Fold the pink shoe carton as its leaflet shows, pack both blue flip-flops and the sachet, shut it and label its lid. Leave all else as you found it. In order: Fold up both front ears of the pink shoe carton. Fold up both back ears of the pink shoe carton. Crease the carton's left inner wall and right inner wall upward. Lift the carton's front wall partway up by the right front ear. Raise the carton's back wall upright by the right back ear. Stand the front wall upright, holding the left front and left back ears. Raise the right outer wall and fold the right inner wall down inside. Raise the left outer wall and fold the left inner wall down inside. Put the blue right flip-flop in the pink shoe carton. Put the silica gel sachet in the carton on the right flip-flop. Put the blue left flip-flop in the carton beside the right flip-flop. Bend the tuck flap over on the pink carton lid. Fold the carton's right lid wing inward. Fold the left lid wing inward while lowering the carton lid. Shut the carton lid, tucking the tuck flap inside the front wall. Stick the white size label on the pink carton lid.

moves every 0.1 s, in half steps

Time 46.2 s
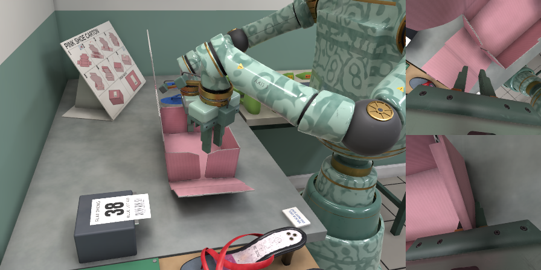C528 R496628503499600500481500598010e535568563 L513595416499598518565487575026e575557373

L505482430519440493500
L507494430518442489500
L509508430518444485474
L509514430517446483500
L511520429517446483500
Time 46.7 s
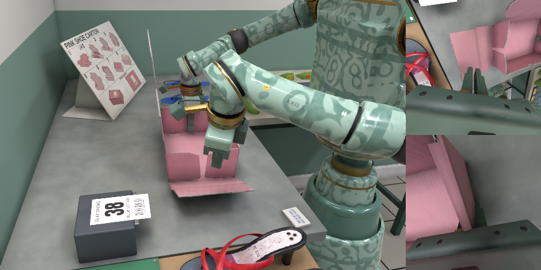C528 R496628503499600500481500598009e535568563 L515594397495594533515468593000e587554362

L509538434514450486500
L506560440508458487500
L503586459496476490500
L502606477487492494500
L499604492479500497500
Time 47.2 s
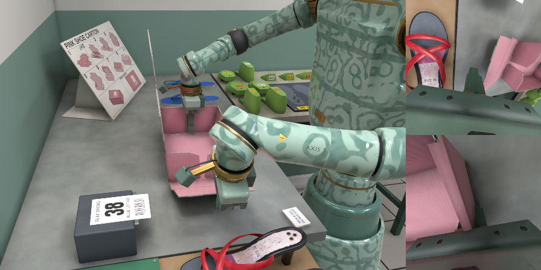C528 R496628503499600500481500598009e535568563 L517609384494593536483464592000e592560361

L498584500477500498500
L495548517484500499500
L491510532496502499500e490514514
L490468538512502502500
L490436536525500504500
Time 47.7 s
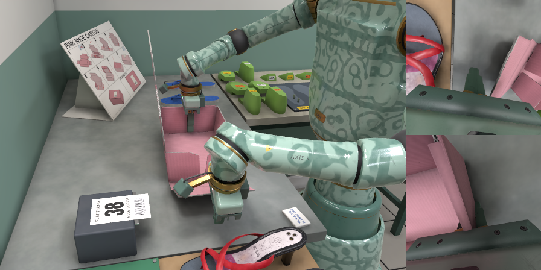C528 R496628503499600500482500598009e535568563 L517621389495596528483472594000e591564365

L489412546525500504500
L486402563519500503510
L483406580511500502500
L481420590504500499534
L482440586
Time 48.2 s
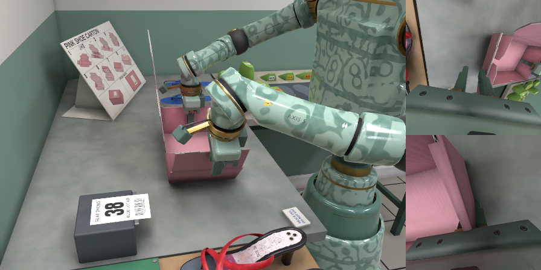C528 R496628503499600500481500598010e535568563 L513597407492591541484458589035e586557364

L484462574502502500522
L485480567
L484494565502500500512
L485508559506500501500
L486520553512500502506
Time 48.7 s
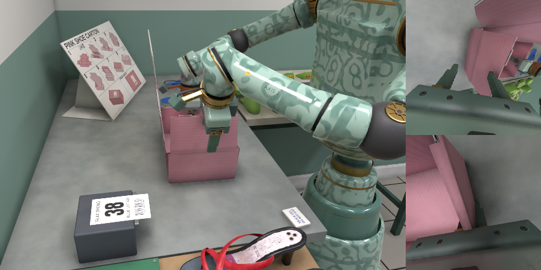C528 R496628503499600500481500598009e535568563 L510592425492590543484456589068e577557370

L489534546517500503500
L489542544521500503500
L489544544523500504500
L489544544523500504500
L491546532517500503500e510546525
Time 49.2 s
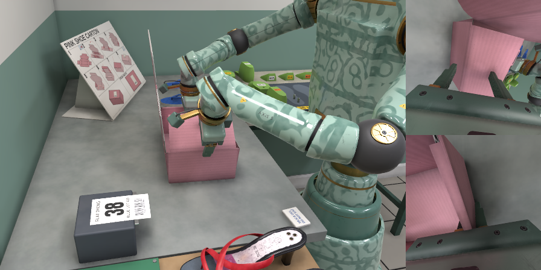C528 R496628503499600500481500598009e535568563 L508601437489580559486440578075e579568376

L493546521
L496544513488500498500
L496540511468500493500
L497536507458500493500
L496536503456500493494
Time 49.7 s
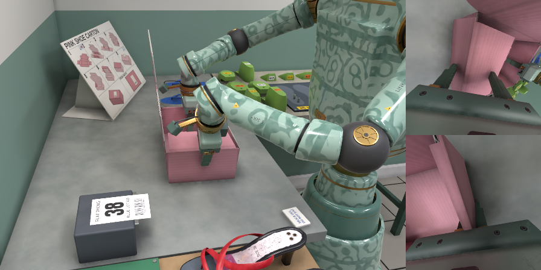C528 R496628503499600500481500598009e535568563 L507612441491588547485452587074e575570381

L498536498460500490500
L499534494462500492489
L499534492462500492500
L499538494462500492492
L498536490466500493500
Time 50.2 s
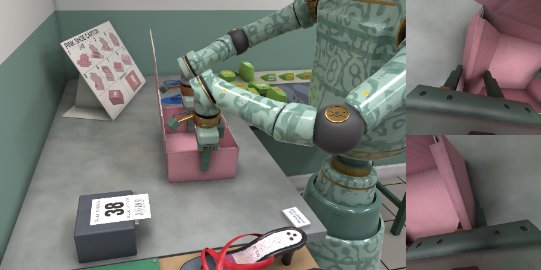C528 R496628503499600500482500598009e535568563 L507619440497599516482484597050e566565390

L499538492473502496492
L499526492484500499500
L497516496494500499494
L499508492
L500502490502500500490
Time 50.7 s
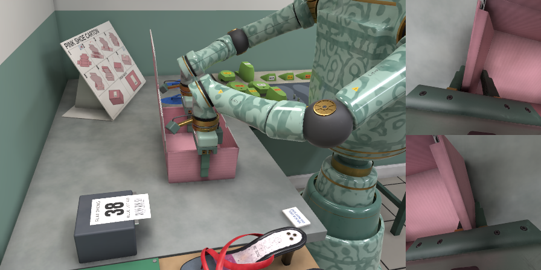C528 R496628503499600500482500598009e535568563 L508626438500600499482501598036e564566394

L502498486502500500488
L501498484498500498490
L500500486496500499490
L498500490496502499490
L497500494498502498491
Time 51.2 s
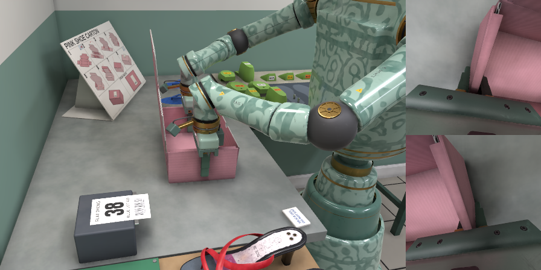C528 R496628503499600500481500598009e535568563 L508625436500600501482499598016e565566391

L498500498498500500493
L496500501498500500494
L496500501500502500495
hold
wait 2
R498502500500500500500
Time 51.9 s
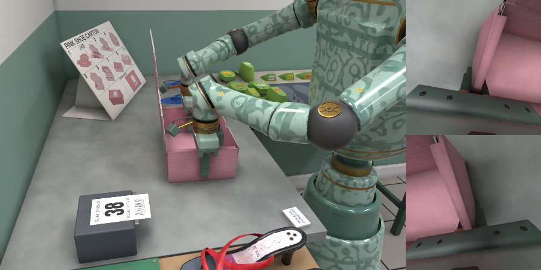C528 R496628503499600500482500598010e535568563 L508625435500600500482500598009e565565391

hold
L500500502
hold
hold
R500500500
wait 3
R502500500500500500515 L500500500500502500509
